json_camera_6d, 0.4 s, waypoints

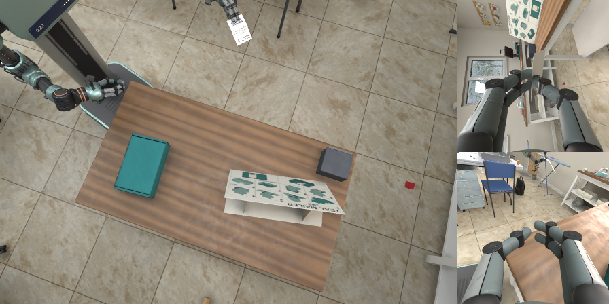R -468 -297 1307, 80 -38 46, 58 68 -45, 4, tips 0 -11 145, 12 10 146, -12 10 146. L 27 -587 1326, 48 88 -1, -9 6 99, 0, tips 0 6 145, 12 -8 146, -12 -7 147. Base. Camera 1327, -1 -24 -97
{"right": {"position": [-0.468, -0.297, 1.307], "rotation": [0.141, -0.628, -0.765, 0.584, 0.677, -0.448], "gripper": 0.004, "thumb": [0.000, -0.011, 0.145], "index": [0.012, 0.010, 0.146], "middle": [-0.012, 0.010, 0.146]}, "left": {"position": [0.027, -0.587, 1.326], "rotation": [-0.872, 0.476, -0.113, -0.094, 0.063, 0.994], "gripper": 0.000, "thumb": [0.000, 0.006, 0.145], "index": [0.012, -0.008, 0.146], "middle": [-0.012, -0.007, 0.147]}, "base": [0.000, 0.000, 0.000]}

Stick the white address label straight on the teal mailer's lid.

{"right": {"position": [-0.467, -0.298, 1.307], "rotation": [0.142, -0.629, -0.764, 0.584, 0.676, -0.448], "gripper": 0.004, "thumb": [0.000, -0.011, 0.145], "index": [0.012, 0.009, 0.146], "middle": [-0.012, 0.010, 0.146]}, "left": {"position": [0.029, -0.587, 1.327], "rotation": [-0.872, 0.476, -0.115, -0.096, 0.064, 0.993], "gripper": 0.000, "thumb": [0.000, -0.002, 0.143], "index": [0.012, 0.000, 0.143], "middle": [-0.012, 0.000, 0.144]}, "base": [-0.004, -0.055, 0.105]}
